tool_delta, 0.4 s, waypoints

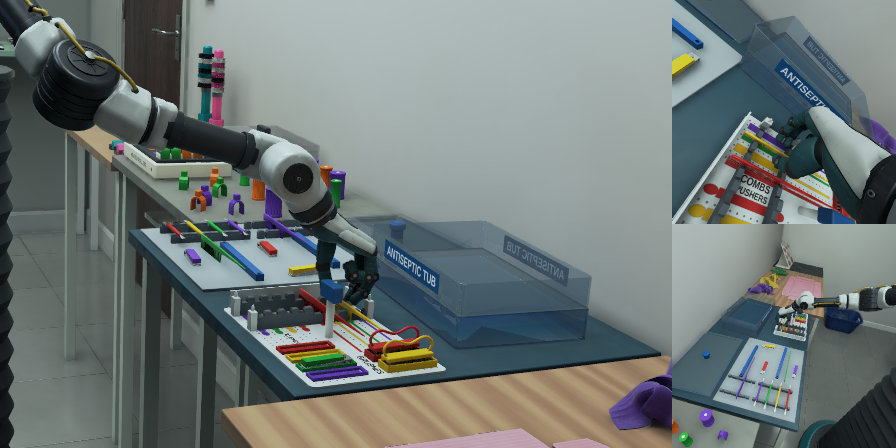R 42 513 1607, 0 100 0, 90 0 44, 18, tips 15 30 124, 23 64 126, 6 63 125, -10 40 66, -22 40 60. Base. Camera 542, 2 24 97, 100 -6 0

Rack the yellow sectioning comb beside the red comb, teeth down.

R500496500502499500485t500507500i500490500m500492500r500500500l500500500 B500500500
